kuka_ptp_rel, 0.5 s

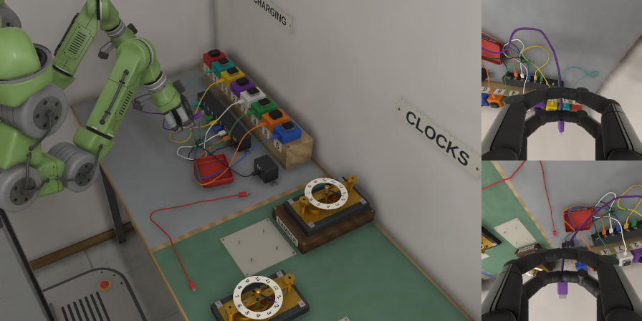R joints -27 -38 88 79 105 143 71, 456 -93 1070, 40 -14 -91, 34 94 1, 0, tips 18 -4 131, 18 5 132, -18 7 129, -18 -7 129. L joints 8 -35 77 94 122 144 34, 463 257 1071, 41 8 -91, -18 98 0, 0, tips 19 4 131, 18 -4 131, -18 -7 130, -18 7 130. Torso joints 758. Base. Camera 33 -1144 1966, 36 64 -68, 87 -49 -1

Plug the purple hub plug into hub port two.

R: PTP_REL {A1 -0.04, A2 -0.14, A3 0.05, A4 0.13, A5 -0.05, A6 0.03, A7 0.00}
L: PTP_REL {A1 0.00, A2 -0.12, A3 0.04, A4 0.12, A5 -0.02, A6 0.03, A7 -0.02}
SET_base({forward 15.0, left 15.1, turn_left 0.01})
